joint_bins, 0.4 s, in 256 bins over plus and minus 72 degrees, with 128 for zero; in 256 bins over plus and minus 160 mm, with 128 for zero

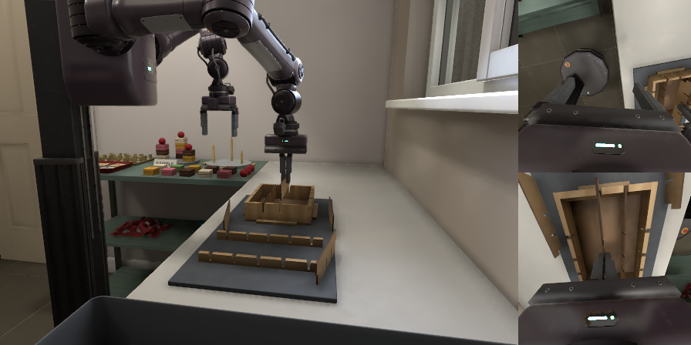R joints 92 26 -111 87 -70 3 78, 506 -116 102, 0 0 -100, -96 28 0, 2. L joints 132 38 -130 139 -59 12 -120, 321 151 210, -1 0 -100, 84 -54 0, 110. Torso joints 739. Base. Camera 345 -1030 301, 9 98 -19, 100 -9 0

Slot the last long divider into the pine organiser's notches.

127 128 128 127 129 127 127 0 128 128 128 128 128 128 128 255 128 128 128 128
